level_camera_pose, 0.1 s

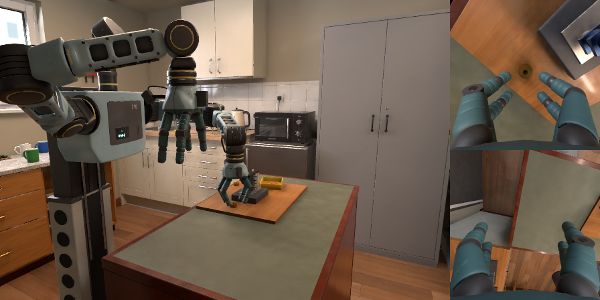R -87 109 612, 0 100 0, 27 0 96, 112, tips 19 -66 131, 19 66 131, -19 66 131, -19 -66 131. L 30 347 974, 0 100 0, 95 0 32, 42, tips 19 29 131, 19 -29 131, -19 -29 131, -19 29 131. Base. Camera 1253, 0 18 98, 100 1 0
R478527403500600500527500596112t500500500i500500500m500500500r500500500 L508587493500600500595500532042t500500500i500500500m500500500r500500500 B500500500

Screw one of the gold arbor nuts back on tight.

L508588493500600500595500532041t500497500i500503500m500502500r500498500
